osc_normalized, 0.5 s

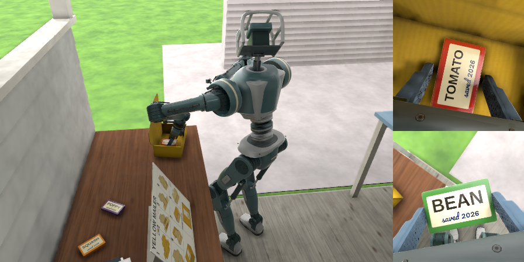R 373 -13 933, 41 8 -91, 18 -98 0, 93. L 376 307 802, 31 29 -91, 67 -74 -1, 71. Base. Camera -792 1163 1839, 61 -56 -56, -68 -73 0

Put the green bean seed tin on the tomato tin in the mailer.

[0.000, 0.000, 0.000, 0.000, 0.000, 0.000, -0.52, -0.039, -0.074, 0.544, 0.000, 0.000, 0.000, -1.00, 0.000, 0.000, 0.000]
